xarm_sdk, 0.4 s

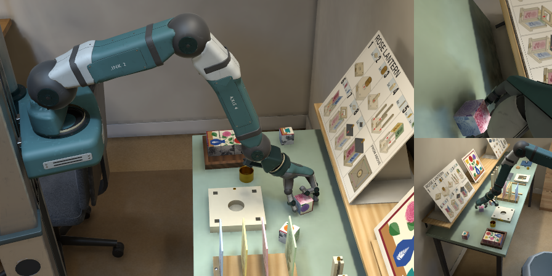R 648 -171 30, 10 -41 -91, 97 24 0, 36, tips 15 11 124, 15 82 125, 7 44 74. Base. Camera 107 -1202 1129, 20 77 -60, 96 -29 -4
arm.set_servo_cartesian([648.1, -170.7, 29.6, 179.8, 25.0, 103.6])
arm.set_gripper_position(323)
arm.move_thumb(14.7, 11.4, 124.3)
arm.move_index(14.8, 82.0, 125.5)
arm.move_middle(6.6, 43.9, 74.3)
base.move(0.0, 0.0, 0.0)

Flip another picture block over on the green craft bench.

arm.set_servo_cartesian([648.0, -170.6, 29.8, 179.7, 25.0, 103.7])
arm.set_gripper_position(258)
arm.move_thumb(14.7, 16.5, 124.3)
arm.move_index(14.8, 75.8, 125.5)
arm.move_middle(6.6, 43.9, 74.4)
base.move(0.0, 0.1, 0.0)
